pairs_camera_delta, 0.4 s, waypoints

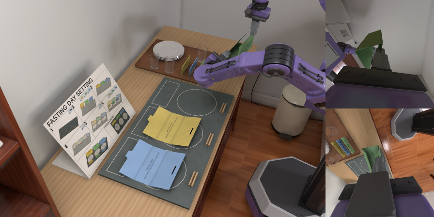R 424 -357 1453, 0 72 69, 83 39 -41, 0. L 289 -247 1415, 56 -55 62, -73 -68 5, 0. Base. Camera 1094, 0 -72 -69

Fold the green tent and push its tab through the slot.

R: position x=+0 y=+0 z=+0 rotation rx=+0.2 ry=+0.2 rz=+0.2 grip=-1 | L: position x=+10 y=+2 z=-6 rotation rx=+11.5 ry=-11.7 rz=+13.3 grip=-1
